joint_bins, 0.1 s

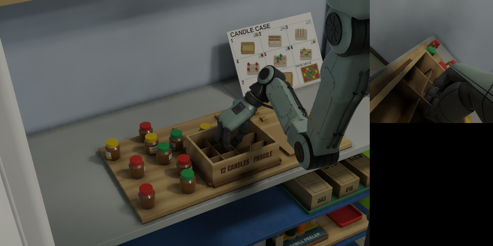R joints 30 12 92 43 -101 -98, 535 -105 899, 18 1 -98, 27 96 6, 4, tips 19 44 148, 31 67 150, 8 68 150, -13 52 67. Torso joints 754. Base. Camera -394 895 1860, 64 -55 -54, -68 -74 -5

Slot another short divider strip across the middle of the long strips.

128 130 135 129 122 134 31 128 130 128 128 127 129 128 128 128 128 129 129 128 128 128 128
